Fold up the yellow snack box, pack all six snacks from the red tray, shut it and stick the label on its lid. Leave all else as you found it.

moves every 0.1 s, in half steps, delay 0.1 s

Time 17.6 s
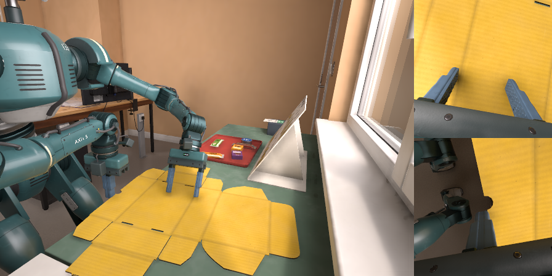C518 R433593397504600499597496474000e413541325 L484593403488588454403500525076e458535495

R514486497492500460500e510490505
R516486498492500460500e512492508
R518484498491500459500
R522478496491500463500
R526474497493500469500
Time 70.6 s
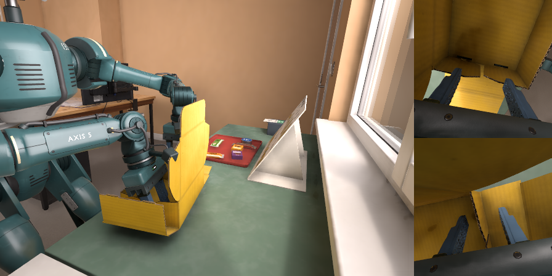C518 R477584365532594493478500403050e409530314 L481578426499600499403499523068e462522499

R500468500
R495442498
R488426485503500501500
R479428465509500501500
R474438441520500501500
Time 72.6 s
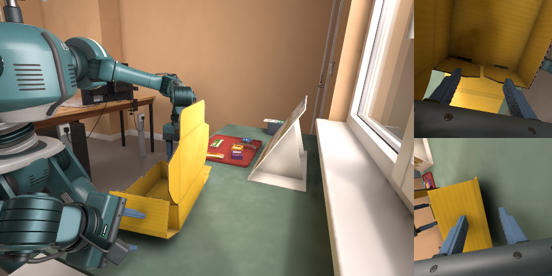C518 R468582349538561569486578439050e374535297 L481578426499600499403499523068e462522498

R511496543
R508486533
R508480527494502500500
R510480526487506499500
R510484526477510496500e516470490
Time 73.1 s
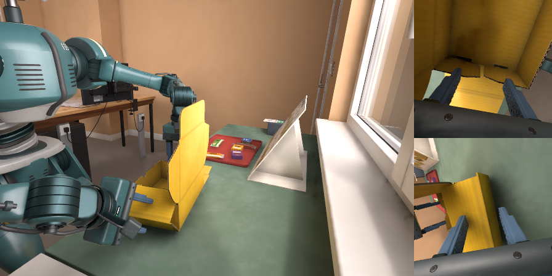C518 R470579359539562568486577438050e378537298 L481578426499600499403499523068e462522499

R510488526470514494500
R509490524469514492500
R510494522473514491500
R510496516480510492500
hold
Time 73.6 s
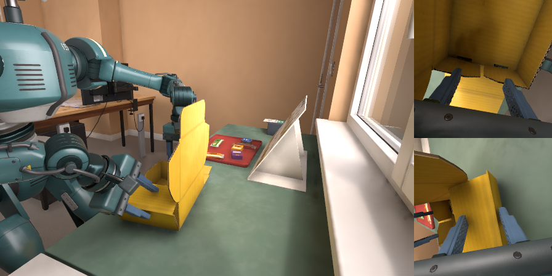C518 R471576364551572547483562423051e382531297 L481578426499600499403499523068e462522499

hold
hold
R506504511490504497500 L503532508502500499514
R509504518478510493500
R510504526471512490500 L502530506
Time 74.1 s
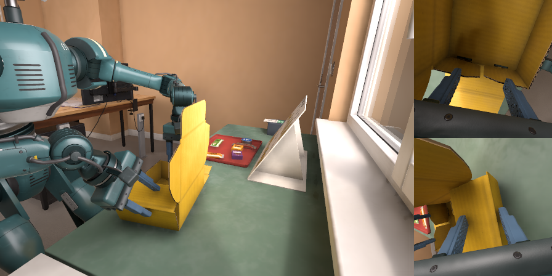C518 R472576366554574540482557420051e383532298 L481578426500600499403500523073e462522499

R511504524468512488500 L500534506503500503492
R510504522469510490500 L500534506
R507504514474506493500
R505504509486504497500
R505504507
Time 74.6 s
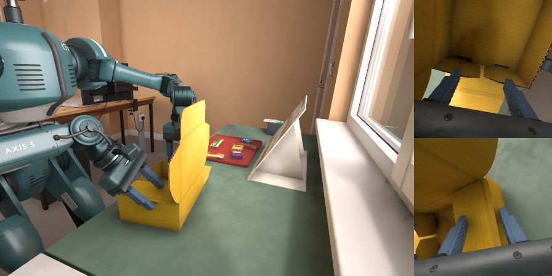C518 R473576370563576516479536409051e391536304 L481578426500600499403500523069e462522499

hold
hold
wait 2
R502508506492498501497
R501514504481498505500
R501520502473498508497
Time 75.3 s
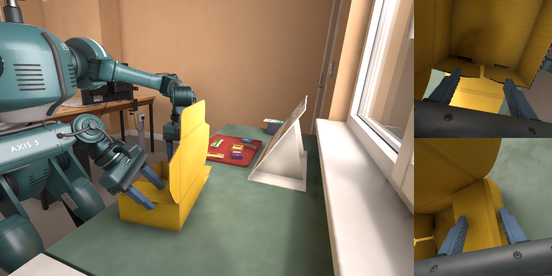C518 R473576370563577512478532408051e393537305 L481578426500600499403500523069e462522499

R500526500471498509497
R499534496470498511497
R499530492471500509497
R498526490477500506500e523498517
R500526487481500507497
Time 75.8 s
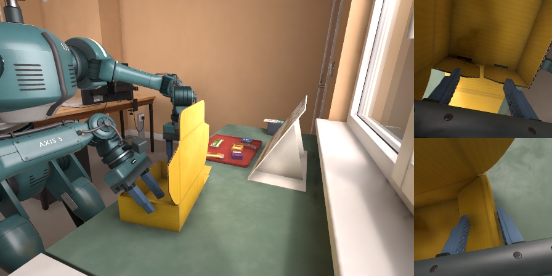C518 R473581370558581492477507403045e401538310 L481578426499600499403499523069e462522499

R500526487489500504500
R500526489494500502497
R499520492
R500512496499502503497
hold
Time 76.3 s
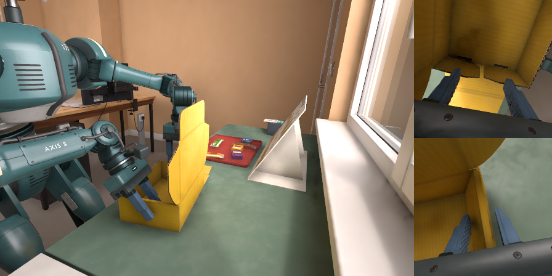C518 R472585368557581487478501403039e402538312 L481578426499600499403499523069e462522499

R501504497499500503497
hold
R503504497501500502497
hold
R503502497500500500497
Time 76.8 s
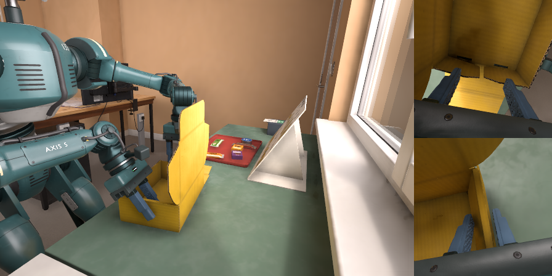C518 R472585368556582488477501403031e402538312 L481578426499600499403499523069e462522499

hold
R503502497498500501497
hold
R503502497498502501474
R503500497
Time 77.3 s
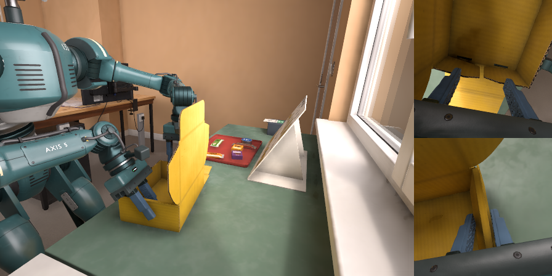C518 R472586368556582488478501402024e402538312 L481578426499600499403499523069e462522499

R502498493
R502498493498500501500
L503528503502500499500
R502500495
hold
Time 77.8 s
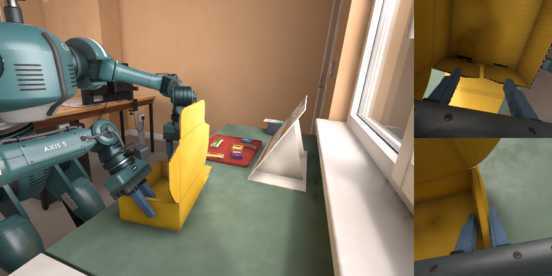C518 R472585368556582488477502403019e402538311 L481578426499600499403499523069e462522499

hold
hold
R503502497498500501517
R504504499
R507504502
R507504506498498501500
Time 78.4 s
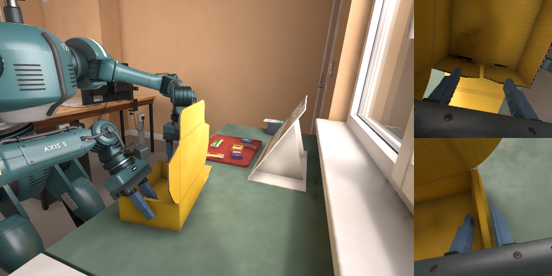C518 R473585368556582488477501403034e402538311 L481578426499600500403499523069e462522498

R506502504
R503504501
R504514499
R502526499
R502522499
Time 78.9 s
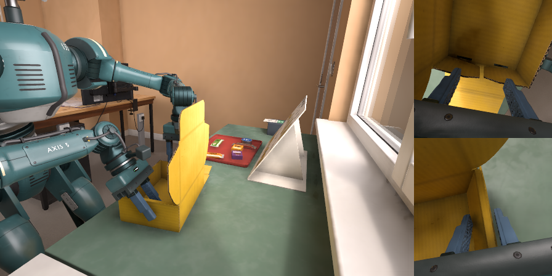C518 R473586368556582488478501402036e402539312 L481578426499600499403499523069e462522498

R502512499
hold
hold
R501502497498500501464
hold
hold
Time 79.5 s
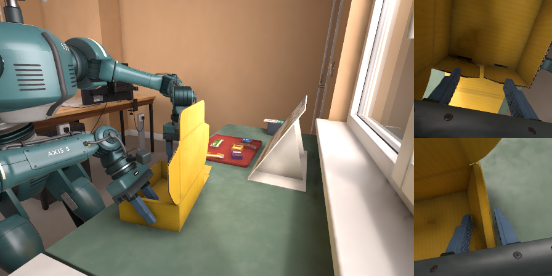C518 R473588368556582487478500402034e402540313 L481578426499600499403499523069e462522498

R503500497
R503500497501500502500
hold
R502502499
R502502499
